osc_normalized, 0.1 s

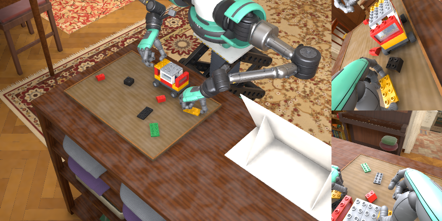R 466 133 951, -6 49 -87, 97 22 6, 23, tips 16 20 106, 16 74 108, 6 43 74, -10 40 66, -21 39 60. L 429 320 838, 1 0 -100, -48 88 0, 40, tips 15 -9 116, 15 -85 117, 6 -44 74, -10 -41 66, -22 -39 60. Base. Camera 1163 1217 1969, -40 -59 -70, -82 57 -1

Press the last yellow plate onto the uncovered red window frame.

[0.000, 0.000, 0.000, 0.000, 0.000, 0.000, 0.52, 0.000, 0.000, 0.000, 0.000, 0.000, 0.000, 0.000, 0.000, 0.000, 0.000, 0.000, 0.000, 0.000, 0.000, 0.000, -0.001, 0.003, -0.008, 0.000, 0.000, 0.000, 0.23, 0.000, 0.000, 0.000, 0.000, 0.015, -0.025, 0.000, 0.000, 0.000, 0.000, 0.000, 0.000, 0.000, 0.000, 0.000, 0.000, 0.000, 0.000]
